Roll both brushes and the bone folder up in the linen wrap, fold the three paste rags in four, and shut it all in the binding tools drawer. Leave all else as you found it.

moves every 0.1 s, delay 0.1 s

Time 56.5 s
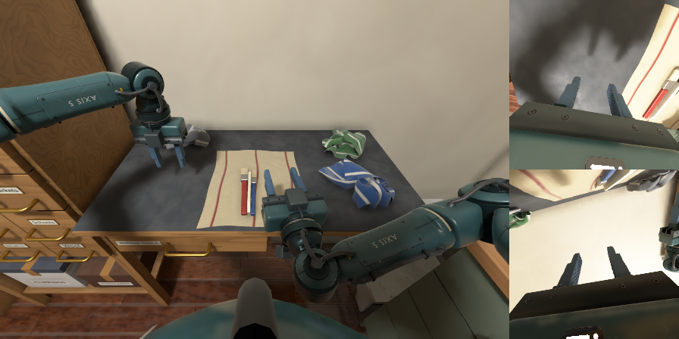C543 R515577338488498599401499488048e593565301 L444590359500600500600500499050e397534301 E500542

R513502497499507499500e498501500
R510502498499506500500
R507502498
R503501499500502500500
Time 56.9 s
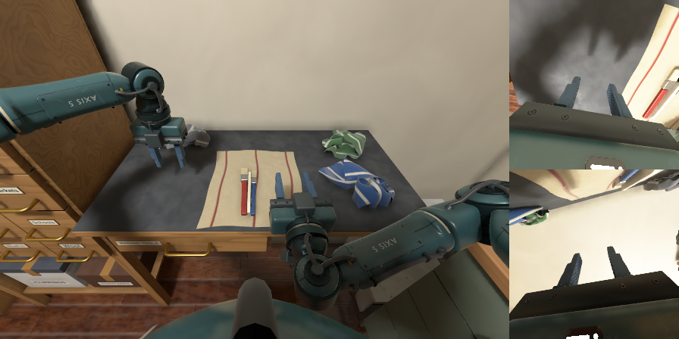C543 R521578337499500600400500499048e593566301 L444590359500600500600500499050e397534301 E500542

hold
hold
hold
L518507498500500500492
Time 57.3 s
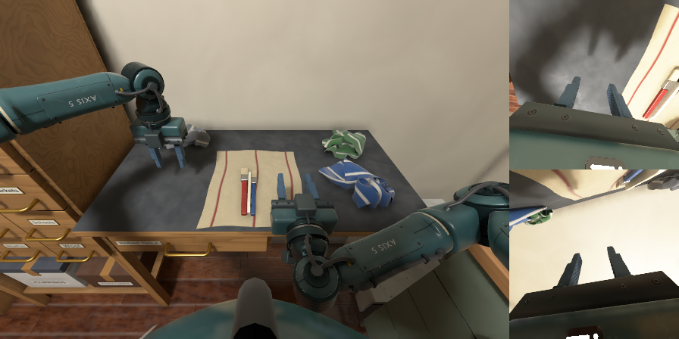C543 R522579336500500600400500500048e592566301 L444590359500600500600500499050e397534301 E500542

R500500500 L536514497
L545519496499500500492
L544518496500500500492
L544518496500500500493
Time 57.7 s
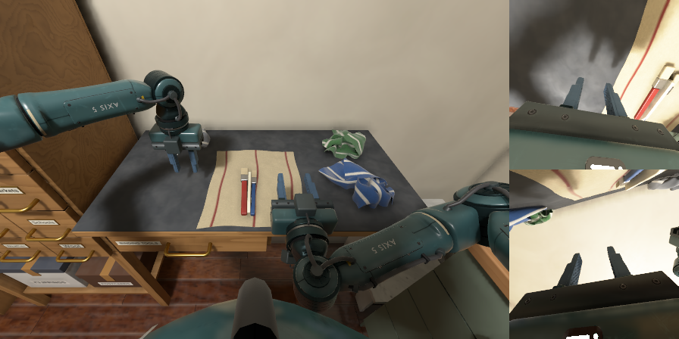C543 R522579336500500600400500500048e592566301 L456595358500600500600500499037e403537305 E500542

L541517496
L526514498
L510511499
L500509500
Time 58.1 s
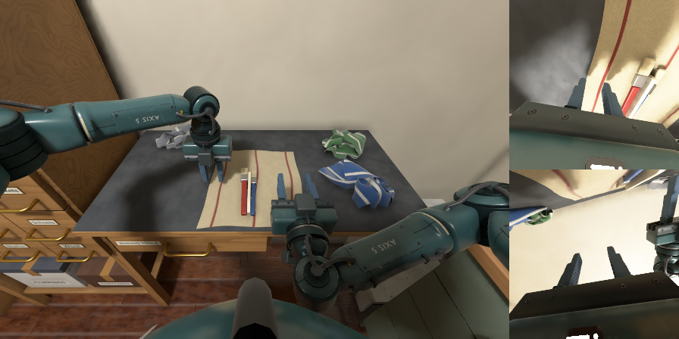C543 R522579336500500600400500500048e592566301 L472602356499600499600501499030e413540310 E500542

L499509500
L500508500
L500508500e500499500
L500505500e499499499
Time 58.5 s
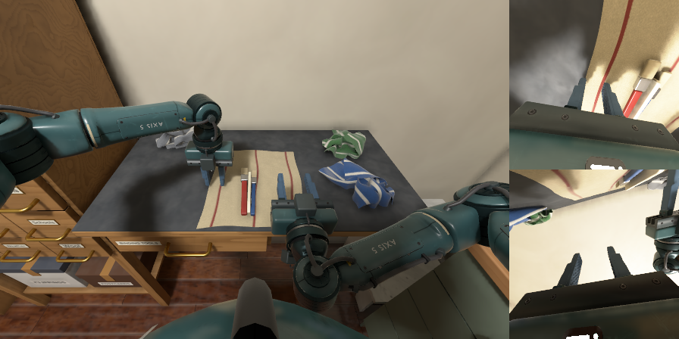C543 R522579336500500600400500500048e592566301 L472605356500600500600500500030e414542310 E500542

L500502500
hold
hold
L502502500500500500494
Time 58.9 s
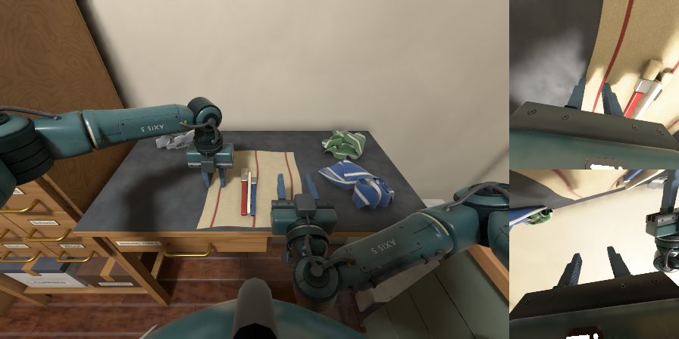C543 R522579336500500600400500500048e592567301 L472607356500600500600500500030e414542310 E500542

L504502500
L506502500500500500494
L506502500500500500494
L506502500500500500494
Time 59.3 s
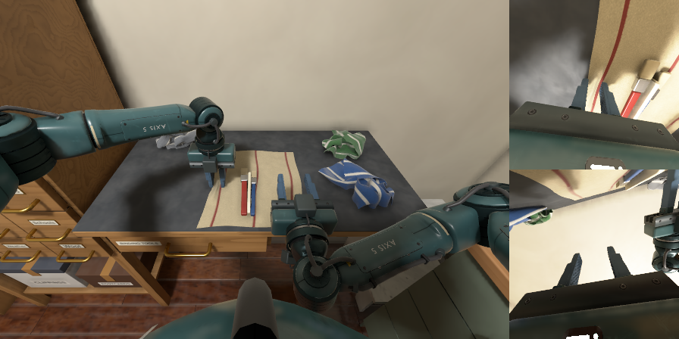C543 R522579336500500600400500500048e592566301 L474607356500600500600500500022e415542311 E500542

L506502500500500500494
L504502499500500500494
L502502499500500500496
L501502499499500500497
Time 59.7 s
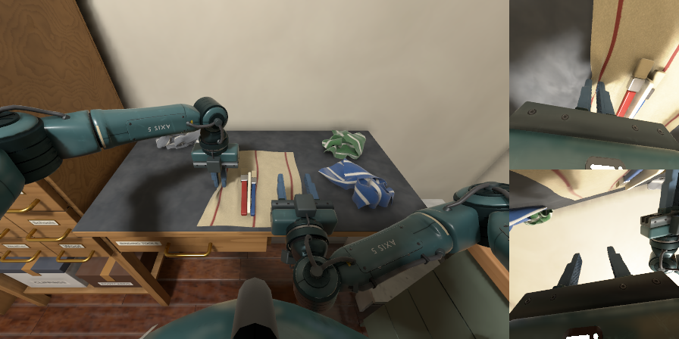C543 R522579336500500600400500500048e592566301 L476607356500600500600500500010e416542311 E500542

L500502500499500500497
hold
hold
L498502500500500500528
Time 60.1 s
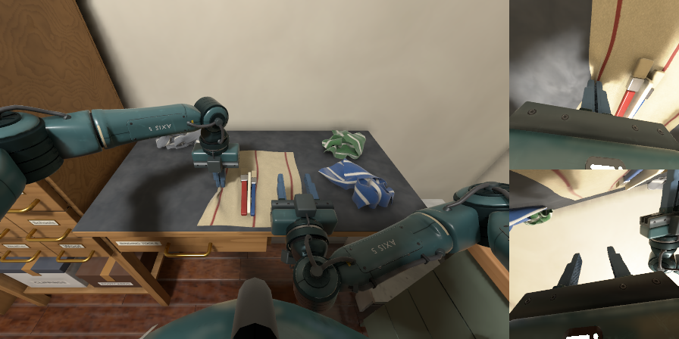C543 R522579336500500600400500500048e592566301 L476607356500600500600500500002e417542311 E500542

L496502500
L495502499
L495501499
L495501500
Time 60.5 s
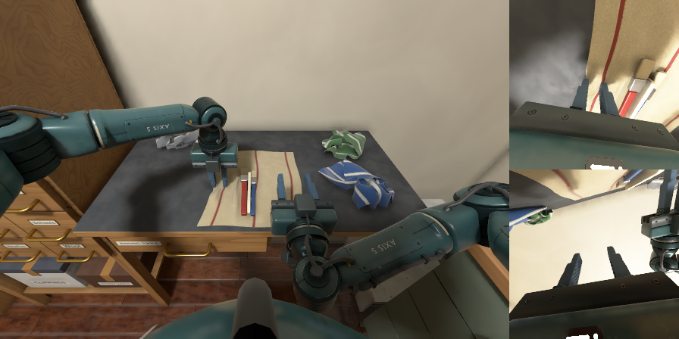C543 R522579336500500600400500500048e592566301 L475607356500600500600500500025e416542311 E500542

L495501500
L495501500
L495501500
hold
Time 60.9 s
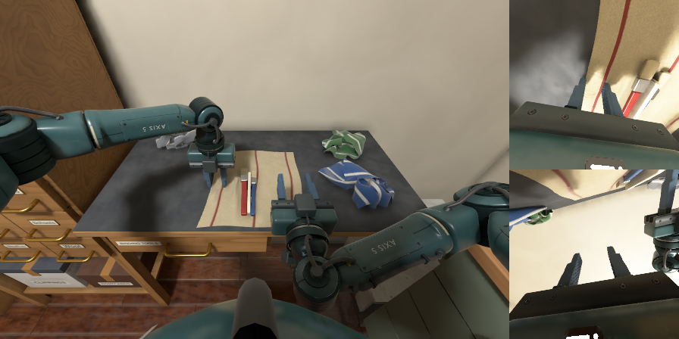C543 R522579336500500600400500500048e592566301 L473607356500600500600500500030e414542310 E500542

hold
hold
R493502499496500500497e495508500 L499497501
R485505497492500500500e489516500 L499492502
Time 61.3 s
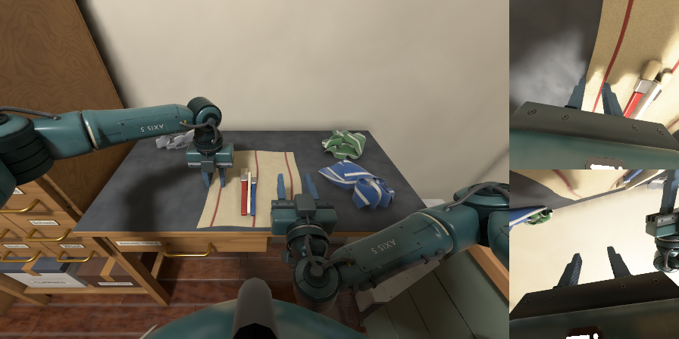C543 R522579336500500600400500500048e592566301 L472607356500600500600500500030e414542310 E500542

R481505496490500500497e484515502 L500488503
R481506497490500500497 L501488504
R476510498488500500497 L501493510503500500500
R470514498485500500497 L501498516505500500500
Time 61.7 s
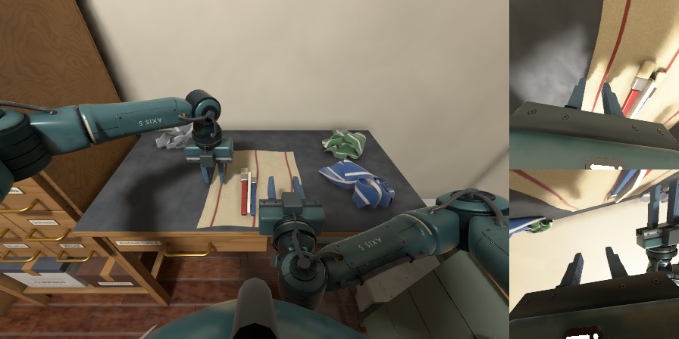C543 R515581335500513599400500500042e586572301 L472603357500600500600500500030e414540310 E500542

R467515498483500500497 L501500519506500500500
R467515498483500500497 L501500519506500500500
R467515498483500500497 L501499519506500500500
R466515497483499500497 L501499519506500500500
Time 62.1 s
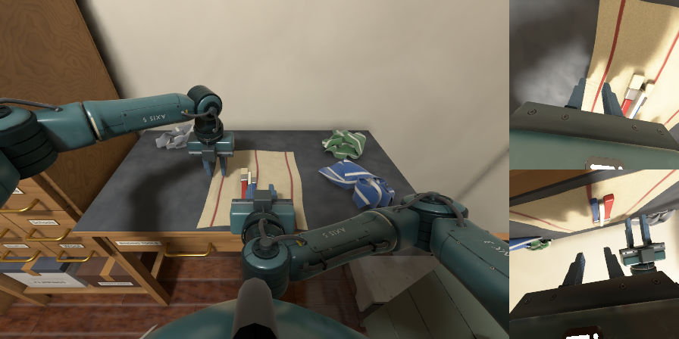C543 R502587335501535594400500501036e573576304 L473602365500600507600500500030e416540311 E500542

R466515497483499500497e467501504 L501500519506500500500
R467515497483500500497 L501500519506500500500
R467514497484500500500 L501500519506500500500
R467515496484499500500 L501499519507500500500
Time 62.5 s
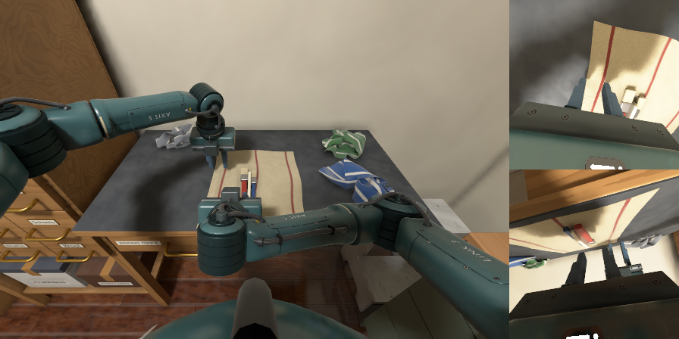C543 R488593334501557582400500501030e559578305 L473601372500599516600500500030e419540312 E500542

R467515496483499500500 L501499518507500500500
R469514496484500500500 L501499517506500500500
R480508498490500500500 L501500511
hold
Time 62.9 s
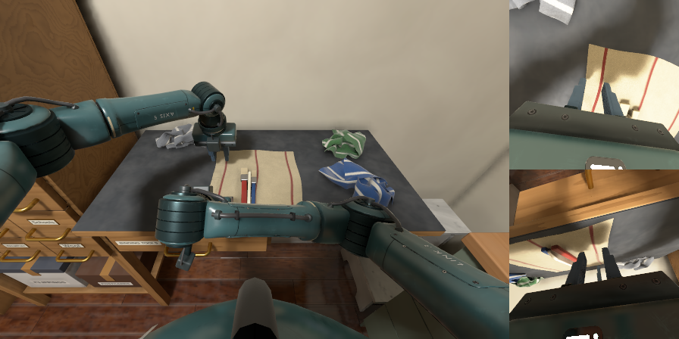C543 R474599332501575567400500500030e545579303 L474601380500597525600500500030e422540313 E500542

R500500500 L500500501
hold
hold
R500504500 L500503500
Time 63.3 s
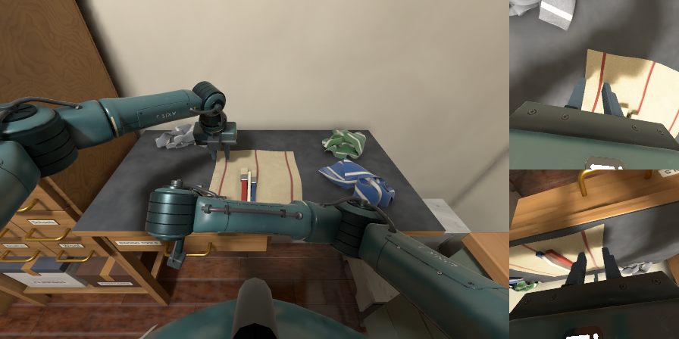C543 R472600332500577564400500500030e543579303 L474601381500597525600500500030e422540313 E500542

R500508500 L500507500
R500510500 L499509500
R500510500 L499508500
R499509500 L500508499
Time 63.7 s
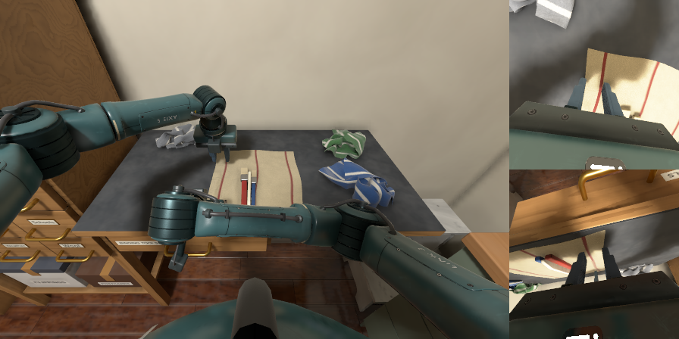C543 R472603332500577564400500500030e544580302 L473604381500597525600500500030e422541313 E500542

R499508500 L500508499
R500505500 L500506500
hold
R500504500
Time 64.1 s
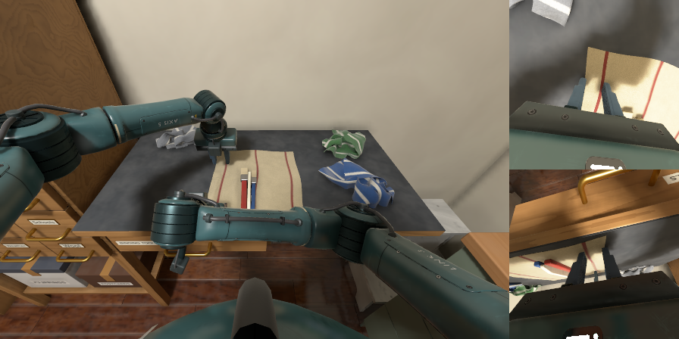C543 R472605332500576565400500500030e544581302 L473606382500597526600500500030e422543313 E500542

hold
R500504500499500500494 L500503500500500500494
R502504500 L501503500
R504504500499500500494 L503503500500500500494
R505504500499500499494 L504503501500500501494
R506504500 L505503501
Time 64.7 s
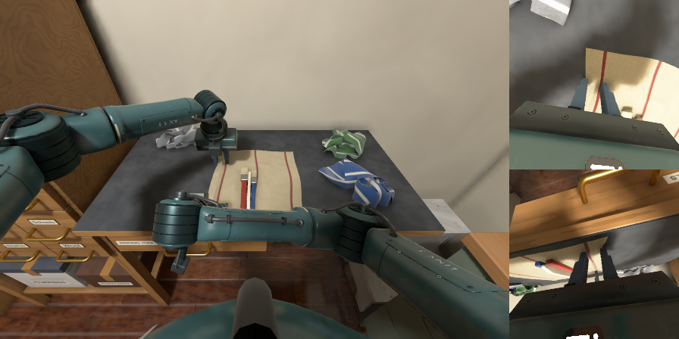C543 R473605332500576565400499500023e545581302 L474605381500597526600500500024e422543313 E500542

R506503500499500499494 L505503500500500500494
R506503501 L505503500
R505503501499500500496 L504502500499500500496
R505503501 L505502500
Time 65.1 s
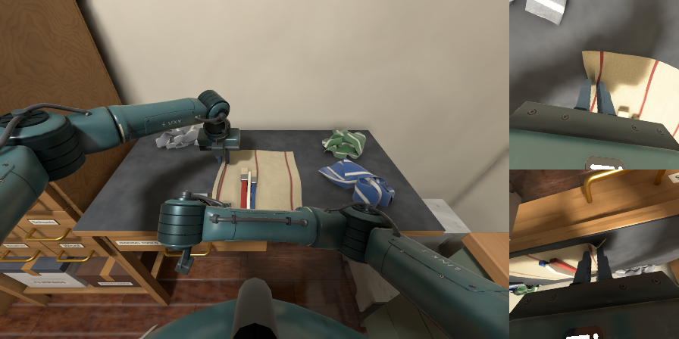C543 R475605332500576565400500500012e547581302 L476605382500596526600500500012e424543314 E500542

R504503500499500500497 L503502500500500500497
hold
R502503500499500499497 L500502500500500500497
hold
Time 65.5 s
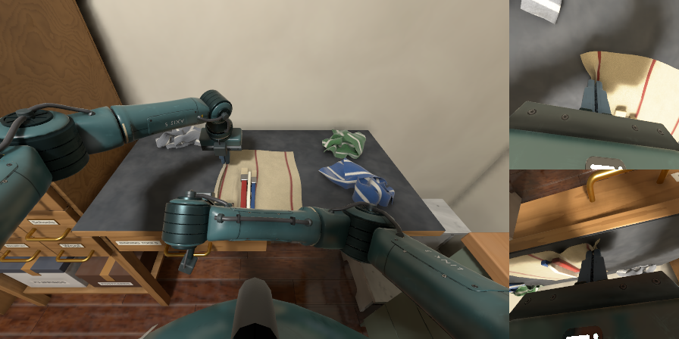C543 R476605332499576565400499500002e548582302 L477605381500597526600500500002e425543314 E500542

hold
R501503500499501499504 L500502500500500500504
hold
hold
R503497501 L501497500
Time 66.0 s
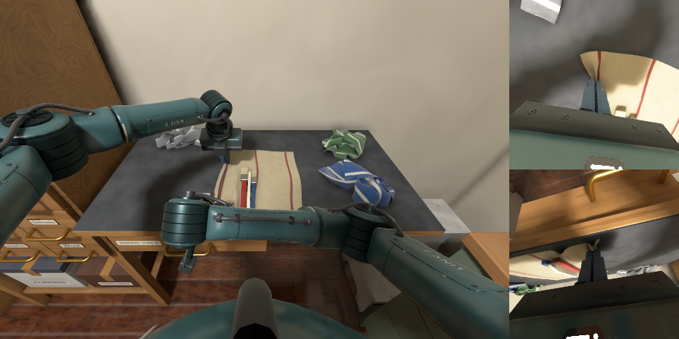C543 R476605332500576565400500500002e548582302 L477605381500596526600500500002e425543314 E500542

R505492501 L503491500
R505487501 L504486501
R505486500 L505486500
R507488500 L506487500
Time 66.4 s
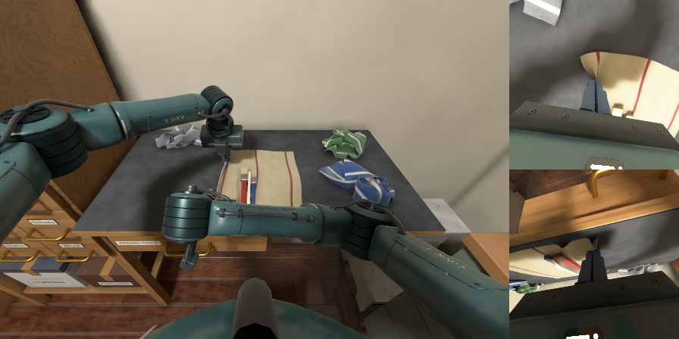C543 R477602332500577564400500501002e548580303 L478602381500597526600500500002e425541314 E500542

R508489500 L508488500
R509489500 L509489500
R509490500 L509490500
R510492500 L510492500
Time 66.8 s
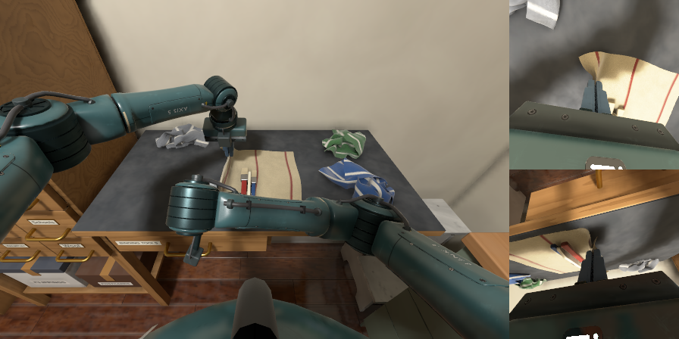C543 R480597332501577564400500500002e550579304 L481597381500597526600500500002e428539314 E500542

R511493500 L511493500
R512494500 L512495501
R512496501 L512495501
R512498501 L512497500
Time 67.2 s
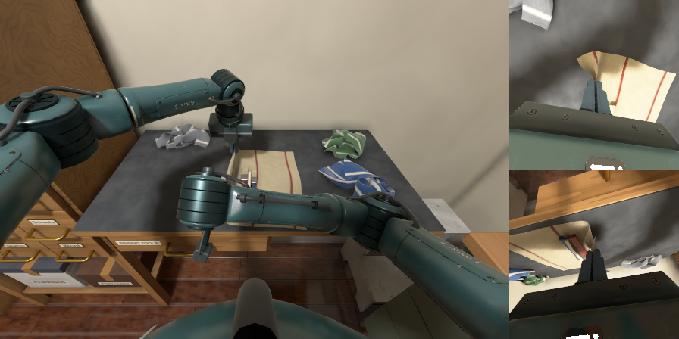C543 R485594332501577564400500500002e554578305 L485594381500597526600500500002e431537315 E500542

R512499500 L512499500
R512500500 L512500500
R512501500 L512501500
R512503500 L512503500
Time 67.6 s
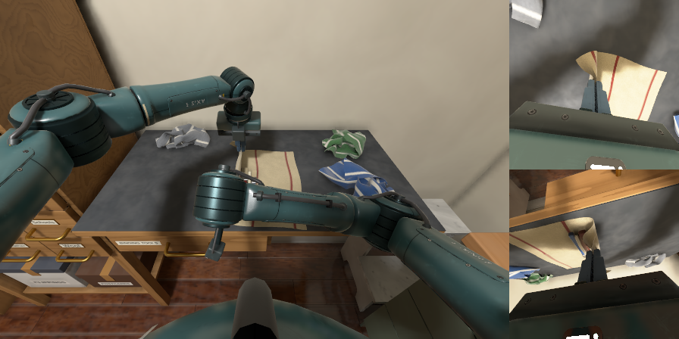C543 R490593332501577564400500500002e559578305 L491593381500597526600500500002e436537315 E500542

R511504500 L512505500
R512505500 L512506500
R512506500 L511505500
R511507500 L511506500
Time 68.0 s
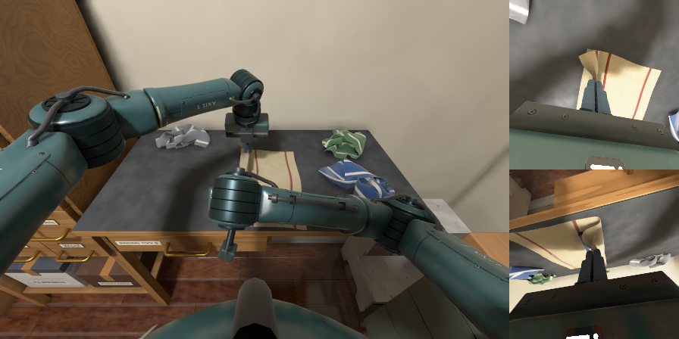C543 R495594332501577564400500500002e564579304 L496595381500597526600500500002e441538315 E500542

R510507500 L510506500
R509507500 L510507500
R509507500 L509507500
R506504500 L506505500
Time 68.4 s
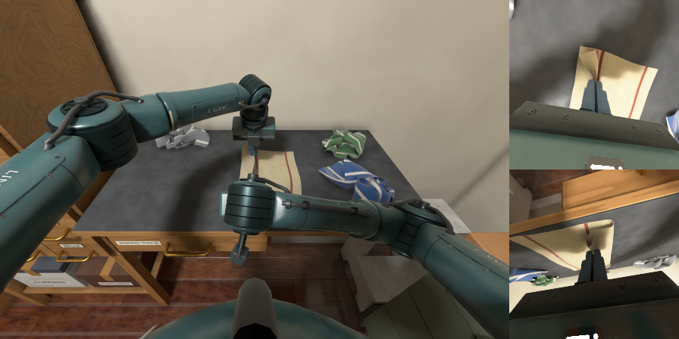C543 R499597332501577564400500501002e569580302 L500597381500597526600500500002e445540315 E500542

hold
hold
hold
R501502500 L502502500
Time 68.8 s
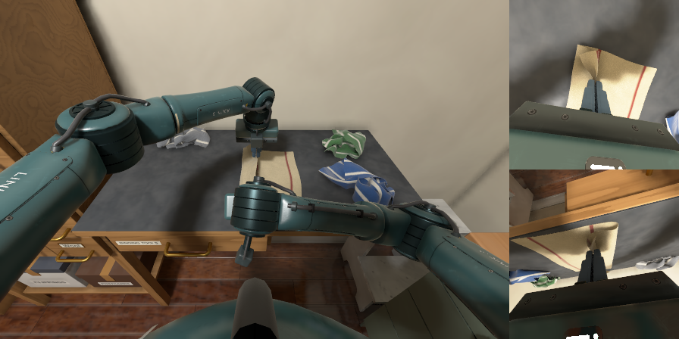C543 R501598332501577564400500501002e571580302 L501599381500597526600500500002e447540315 E500542

R503504500 L503504500
R505505500 L504506500
R505505500 L503506500
R504505500 L503506500
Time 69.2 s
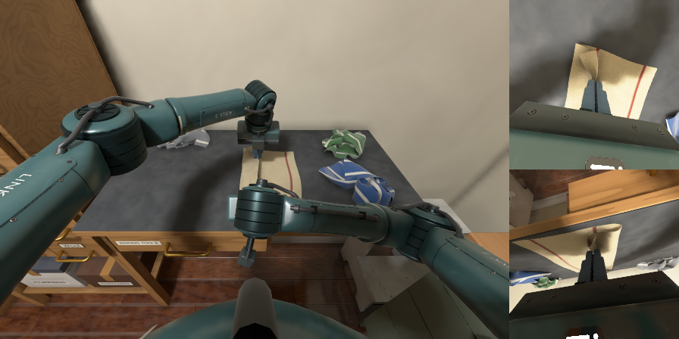C543 R502600332501577564400500501002e572581301 L503600381500597526600500500002e448541315 E500542

R504504500e505505495 L503505500
hold
R501501500 L501501500
hold
